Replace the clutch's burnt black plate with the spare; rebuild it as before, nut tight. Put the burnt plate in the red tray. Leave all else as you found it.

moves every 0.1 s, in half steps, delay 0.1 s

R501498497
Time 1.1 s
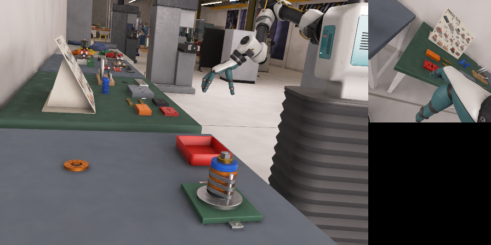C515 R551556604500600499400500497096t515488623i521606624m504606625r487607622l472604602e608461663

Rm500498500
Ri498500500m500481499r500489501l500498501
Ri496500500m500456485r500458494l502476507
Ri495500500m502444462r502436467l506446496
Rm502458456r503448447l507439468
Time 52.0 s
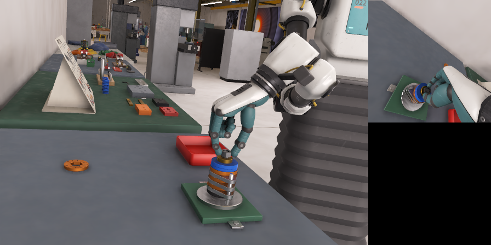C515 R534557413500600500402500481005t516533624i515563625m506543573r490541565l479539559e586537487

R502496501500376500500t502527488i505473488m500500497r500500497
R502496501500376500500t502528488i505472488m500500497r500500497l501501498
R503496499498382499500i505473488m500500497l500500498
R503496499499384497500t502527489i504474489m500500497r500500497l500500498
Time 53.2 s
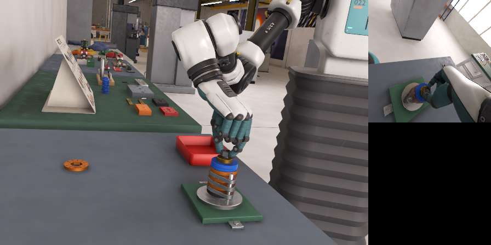C515 R533556413499600500585501448005t517533624i515561625m507544563r490542556l478541551e547524492

R504496502501454498500t499501500i500499500m500500501r500500501l500499500
Rt499498500i500502500m500499501
Rt499497500i500504500
R504498502501500503500t499497500i500504500
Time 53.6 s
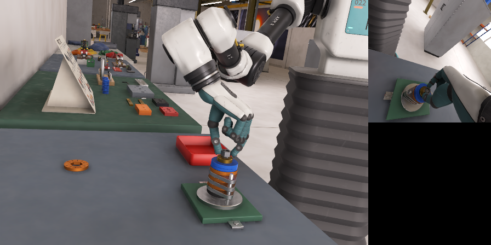C515 R534556413501600500599499484009t517530625i516563625m507544564r490542557l478541551e549518480

hold
Rt499497499i499500500m500500501r500499501l501500501
Ri500499500m500500503r500500502
R501494503500502500500i500500501m500499505r500498503l500500502
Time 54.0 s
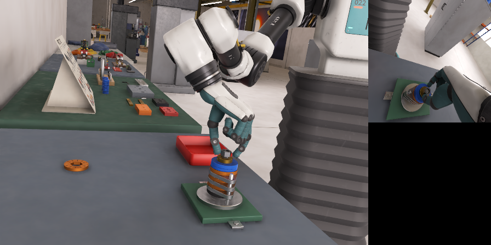C515 R534556413500600500599500484013t516528625i515566625m507544564r490542557l478541551e550518480

R501494503500504500500t499499500i500501500m500500504r500498503l500499505
R501494503500522500500i500501500m500500504r500498504l500499503
R504496502498546499500m500501504r500500502
R501498503499580502500r500500502l501500502
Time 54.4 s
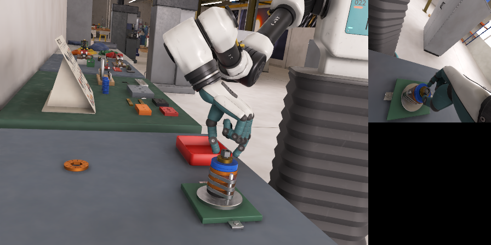C515 R534556413500600500597500475015t515526624i515567625m507544569r490539562l478540556e548520484

R501498503499606502500r500500502
R503496503498622499500m499500502
R505496502498626499500r500500502l500500502
R504496500498624499500m500500502
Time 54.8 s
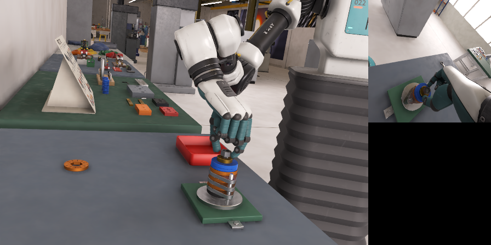C515 R533556413499600501567501426015t515526624i515567625m507544572r490539564l479540557e546528499

R505496498497624501500r500501502
R504496500497622501500m500500501l500500501
R504498502499618502500
R502498501502616501500
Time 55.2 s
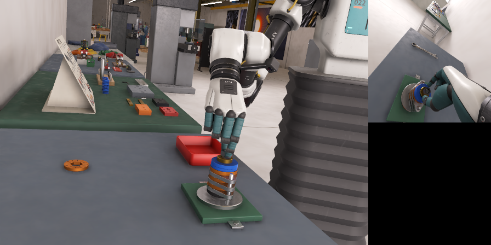C515 R534556413500600499491499400015t515526624i515567625m506544574r490540566l478539559e559538507

R502500501502618501500
R503498499502622501500
R504500500502624501500
R505496498502626501500
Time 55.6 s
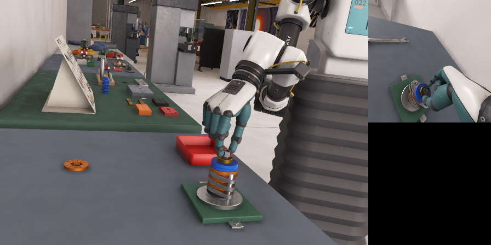C515 R533556413501600499418500443015t515526624i515567625m506544574r490540566l478539559e583540493

R504498500502628501500
R504496500502614501500
R504496502502594501500
R504496502502560501500t500504500i500496500
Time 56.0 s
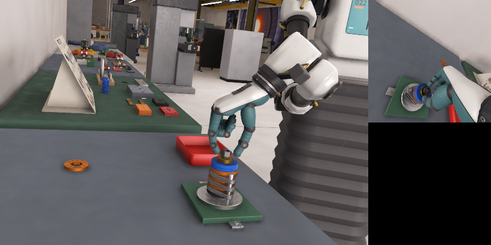C515 R534556413500600499402500518015t515526624i515567625m506544574r490540566l478539559e586532479

R504496502502528501500
R504496502502494501500t500504500i500496500
R504496502500466500500t500504500i500496500
R504498502501432498500i499500500
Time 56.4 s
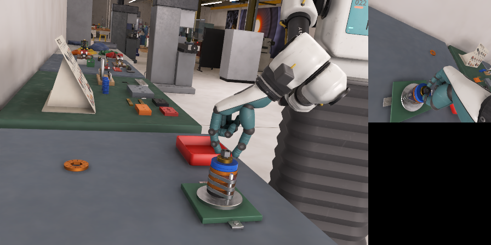C515 R534556413499600500406500535010t515529624i515564625m506544574r490540566l478539559e586530476

R504498502501402498500t500501500i500499499
R502498501500384500500t501507498i502489497m500500499r500500499l501500499
R501496503499376502500t501516495i503479493m500500497r500500497l501500497
R502496501500376500500t503527489i506470487
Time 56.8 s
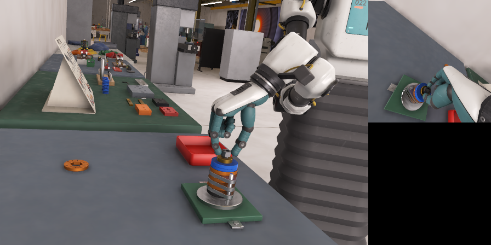C515 R534556413500600500405500468007t515532624i515563625m506544574r490540566l479539559e584539491

R502496501500378500500t504532485i507467483m500500497r500500497
R504496502500380500500t503531486i506469485m500500497r500500497l500500498
R504496502500382500500t504530487i506470486m500500497l500500498
R502496501500384500500t503527488i505472487m500500497r500500497l500501498
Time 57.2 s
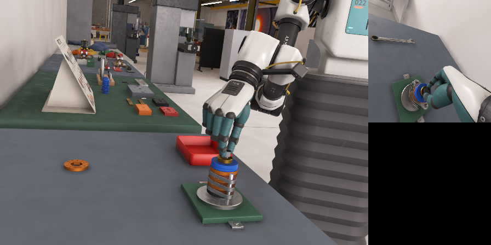C515 R534556413500600500458500409005t515533624i516561625m506544570r490540562l479540556e567540504

R502496501501384498500t504525490i505474489m500500497r500500497l501501498
R502496501501380498500t504521492i504478491m500500497l500501498
R502498501501378498500t504519493i503481493m500500497r500501497l500501498
R502498501501376498500t503517494i502482494m500500497l500500498
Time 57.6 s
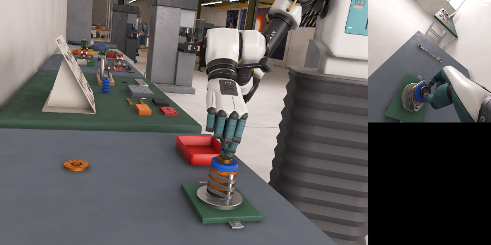C515 R534556413499600500524501403005t514533624i516561625m506544566r490540559l479541553e552534506

R503498499501374498500t504515495i499483494l500501498
R503498499501378498500t505515495i501484494m500501498r499501499
R504496500501398498500t504515495
R504496502500424500500t502511497i502489497r500501500
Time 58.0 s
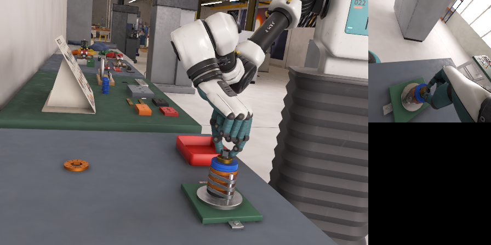C515 R534556413500600500591500460006t516532624i515561625m506545563r490541557l478542551e548521486

R504496502502460501500t499504499i500497499m500499501r501500500
R503496503502490501500t499499500i500502500r501499500
R503496503502524501500t499497500i500504500
R501496503499552502500t499496500i499505500
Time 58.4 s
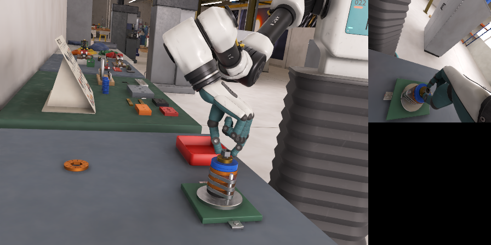C515 R534556413500600500598500482008t515530624i515562625m506544564r491541557l478542551e549519482

R501498503499586502500
R501498503500610500500i500502500m500500502r499500503l500498502
R504498502498624499500i500501500m500500504r499499504l500499503
R504496500498624499500r499500507l500498506
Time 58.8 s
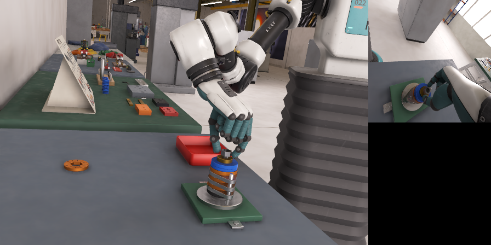C515 R533556413500600501572501430014t515527624i515567625m506544565r490540558l478541552e547528500

R504496500497624501500m500500507r500500505l500500504
R504496500497620501500r500500504l500500502
R504496500499620502500m500500505r500500502l500500502
R502496501499614502500r500500502
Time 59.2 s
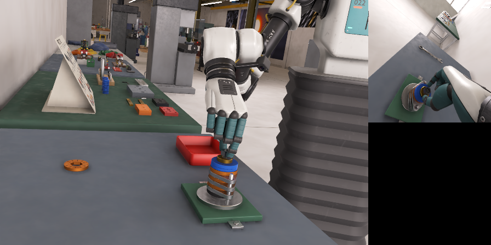C515 R534556413500600500499500400014t515526624i515567625m507544572r490540564l478540556e560538506

R502498501500600500500m500500502
R502498501502580501500t500503500i500497500r500500501l501499502
R502498501502548501500t500504500i500495500
Rt500504500
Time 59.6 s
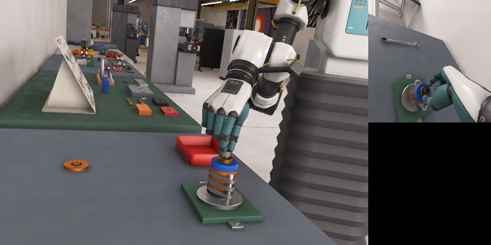C515 R534556413501600499441500419012t515528624i515566625m507543574r490540566l478539559e575541500

R502500501501478503500t500504500i500495500
R502498501502440501500t500501500i500498500
R501498503502408501500t501514496i502485495m500500499r500500499l500500499
R501498503502392501500t503527489i505473488m500500497r500500497l501500497
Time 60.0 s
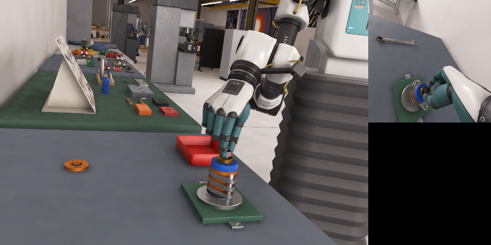C515 R534556413500600500458500409008t515531624i515563626m507544574r490540566l479539560e567540504

R502498501500382500500t504529487i506471486
R502498501501378498500t503528488i505472487m500500497r500500497l501501497
R502496501501382498500t503526489i505473488m500500497r500500497l501500497
R503496499501394498500t503525490i505474488m500500497
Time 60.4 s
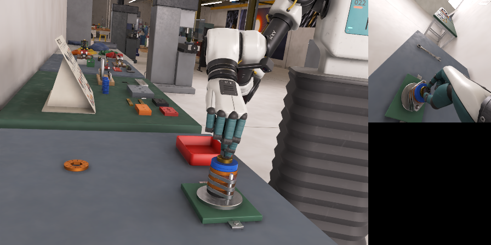C515 R534556413499600501533501406004t515533623i516561625m507544571r490540563l479539556e549532504

R504496500499424497500t503523491i504476489m500500497r500500497l500500498
R503496499499458497500t503521492i504478491m500500497r500500497l500500498
R502496501t502520493i503480492m500500497
Rt502518493i503482493m500500497r500501498l500501498
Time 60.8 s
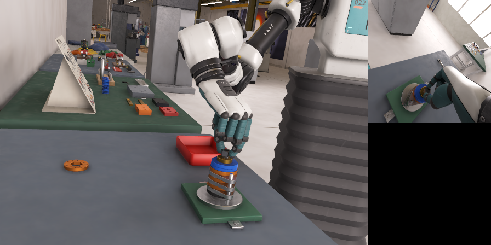C515 R534556413500600500569500428005t515533624i516560625m507544567r490540559l479539554e546527498

Rt501518494i503482494m500500497
hold
R504492502m500501498r500501499l500501499
R502490501i503482493
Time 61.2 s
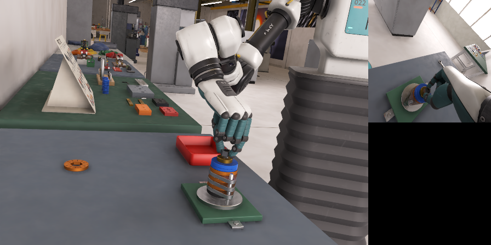C515 R534556413500600500570500429005t515532624i515561625m507544564r490541558l479540552e546527498

R502490501
Rr499501499l500501500
hold
hold
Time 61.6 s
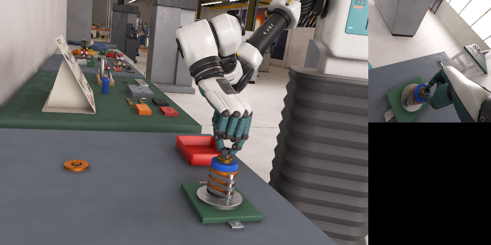C515 R534555413500600500570500429006t515532624i516560625m507545563r490542557l478541551e546527498

R502486501499502502500
R501476503499504502500
R497466507500516500500
R490464513500530500500
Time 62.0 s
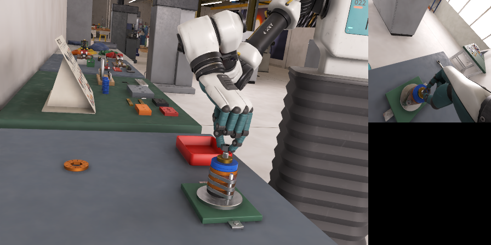C515 R533553413500600500569500427006t515532624i516560625m507545563r490542556l478542551e545527498

R478466525500538500500t503519493r500501499
R466474537500540500500
R453482549500540500500
R449488554500538500500
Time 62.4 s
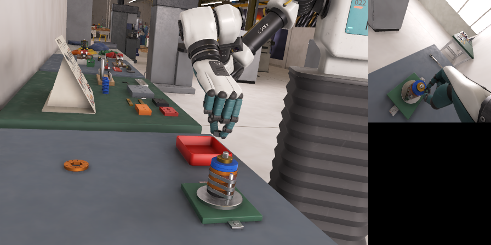C515 R528547418500600500549500413006t515532624i516560625m507545563r490543556l478542551e540525507

R450496552500538500500
R458500545500540500500
R463508538500540500500
R468512536500540500500
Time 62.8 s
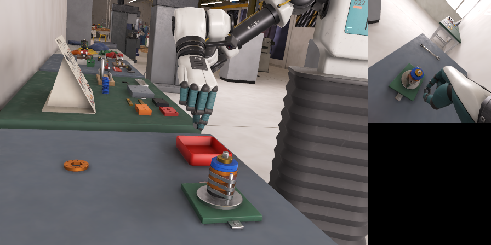C515 R518548428500600500521500402006t515532624i515560625m507545563r490543556l478542551e528517527

R470520532500540500500
R472526529500540500500
R475532526499540502500
R478536525499540502500
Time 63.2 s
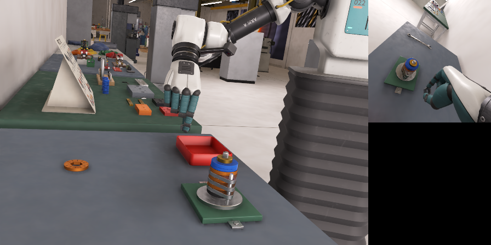C515 R512552434501600500498500400006t515532624i515560625m507545563r490543556l478542551e525513535

R481542522500540500500
R483550519500540500500
R486558516502542501500
R490562513502540501500
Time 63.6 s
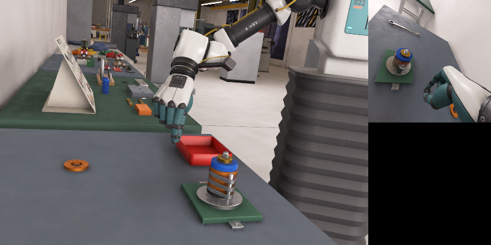C515 R508562438500600500468500405006t515532624i515560625m507545563r490543556l478542551e532519540

R493568510500540500500
R494572508500540500500
R498568505499536502500
R501558503501528503500
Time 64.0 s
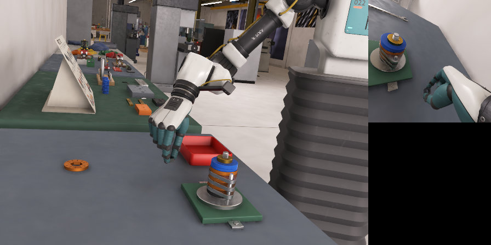C515 R506576440501600500444501417006t515532624i515560625m507545563r490543556l478542551e544531537

R502544501501516503500
R503528499
hold
R503502499500500500500
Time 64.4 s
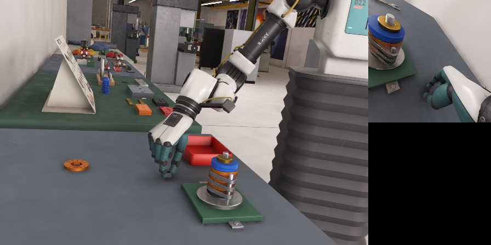C515 R506583440500600501438501421006t515532624i516560625m507545563r490543556l478542551e549535535

hold
hold
Rt502510497i502491497
Rt500499500i500499500
Rt500498500i500502500
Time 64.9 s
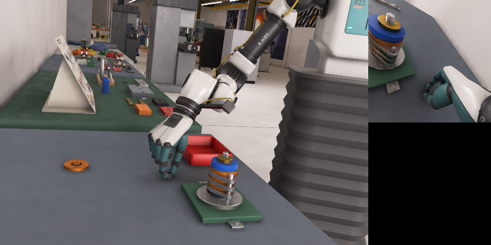C515 R506583440500600500438500421007t515531624i516561625m507545563r490543556l478542551e550535535

Rt500496500i500504500
Rt500496500i499507500m500500502r500499502l500499501
Rt500495500i499508500m500497504r500497503l500500503
Rt500498500i499508500m500500505r500498506l500499504
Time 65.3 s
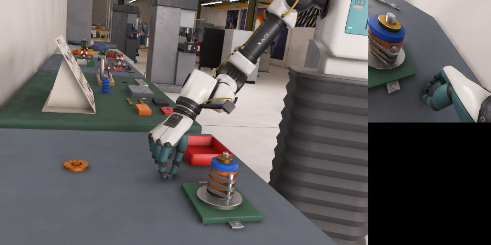C515 R506583440500600500438501421013t515527624i515564625m507545564r490542557l478541552e550535535

Ri499506500m499500506r500499504l501497504
R500488500i500504501m499500506l501498505
R500472500m499500506r500500502
R501458498t501505499i501496499m500500504r500500504
